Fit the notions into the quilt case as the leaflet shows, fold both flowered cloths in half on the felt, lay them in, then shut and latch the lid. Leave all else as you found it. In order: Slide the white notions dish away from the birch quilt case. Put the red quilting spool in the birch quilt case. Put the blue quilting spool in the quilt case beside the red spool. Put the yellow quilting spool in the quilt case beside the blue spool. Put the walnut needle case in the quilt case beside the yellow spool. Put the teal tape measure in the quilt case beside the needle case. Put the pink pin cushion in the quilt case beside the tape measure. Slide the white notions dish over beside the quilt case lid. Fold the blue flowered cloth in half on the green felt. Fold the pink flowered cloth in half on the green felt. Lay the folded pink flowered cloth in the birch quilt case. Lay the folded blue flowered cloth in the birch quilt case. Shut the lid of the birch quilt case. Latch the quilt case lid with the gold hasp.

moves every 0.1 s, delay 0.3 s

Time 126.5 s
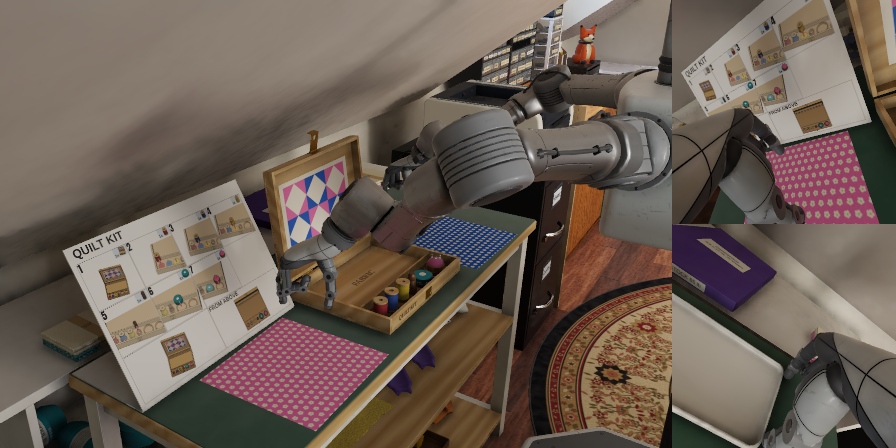C523 R549678710500600500423500563047t511507634i516594636m507547580r489544571e655593693 L487653519500600500599500483047t512492634i516406636m507453580r489456571e550559443

R478501463t499497500i500505500m500500497r500500497e461510477
R478500464499500501500t499496500i500506500m500500497e462509476
R478501464497500503500t499496500i500505500m500501498r500501499e465512476 L506501505500501500500
R479501466494500505500t499497500m500501500r500501500e472514478 L512501515500502501500
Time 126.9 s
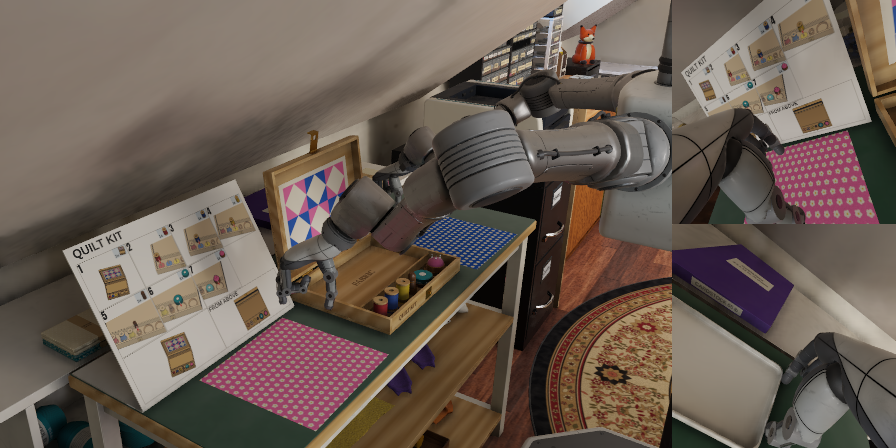C523 R538678695500600500423500563034t513516634i517585636m507547576r489544567e645595688 L487653519500600500599500483048t511493634i516406636m507453580r489456572e550559443

R480501466492500507500t499497500i499502500m500500502r500500502e477515480 L520501528501503502500
R481501467490500508500i500502500m500500503 L528501539501505502500
R481501469490500508500m500500503r500500502 L532501545500506502500
R482501470490500508500r500500502 L533502547500506502500
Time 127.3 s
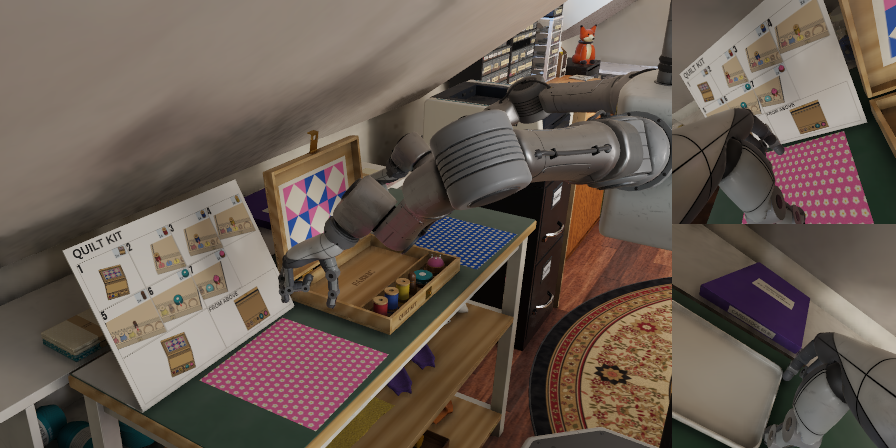C523 R528678680497600496423500563042t512511634i517591636m507548573r489544565e636597683 L489653522499600500598501482048t511493634i516406636m507453580r489456572e549559444

R486501475491500507500t500499500i500501500m500500502 L533503547501506501500
R490501482493500505500 L534502548501506502500e474517533
R498495490496500504500r500500501 L534501548501506502500e475517537
R509485499499500502500t500501500i500499500 L534501548501506502500e477520540
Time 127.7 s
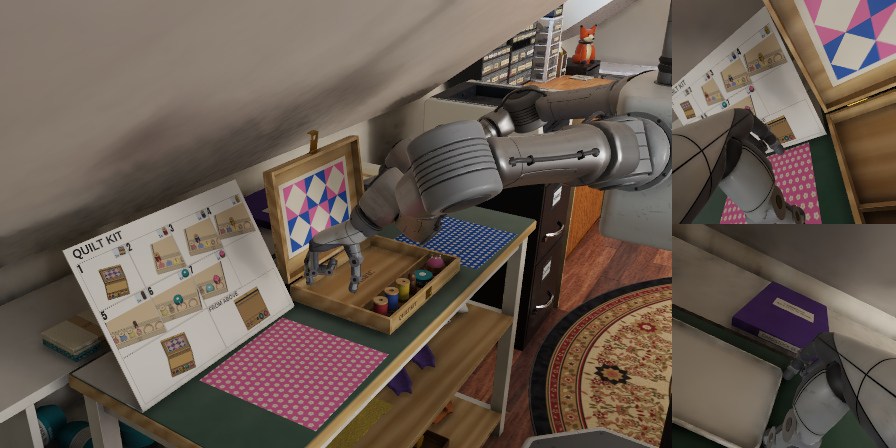C523 R518678666486597482423500563045t512510634i516593636m507547577r489544568e633603679 L501653539496600501597504474048t511493634i516406636m507453580r489456572e541565452

R524479507502500500500t500503500i500497500m500500499r500500499 L534503547501506502500e479521542
R540479509504500499500t500498500i500501500m500500502r500499502 L534502547501507502500e481518543
R552484508506500499500 L534502547501507502500
R558488508507500499500i500503500r500500502e530489519 L534502547501506502500
